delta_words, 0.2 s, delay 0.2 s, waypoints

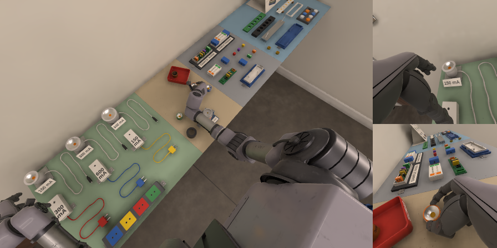R 51 769 559, -41 67 63, 88 9 47, 18, tips 12 24 124, 22 69 125, 5 43 67, -11 40 59, -27 38 54. L -599 636 -76, -12 98 15, 96 15 -25, 96, tips 15 12 123, 26 -105 124, 5 -106 125, -16 -106 122, -40 -102 103. Base. Camera 793, 0 93 36, 100 0 0

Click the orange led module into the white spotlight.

R right 3 up 31 near 6 tipaway 0 close 15t508540483i497462481m500500496r500501498l500501498 L right 0 B500500500
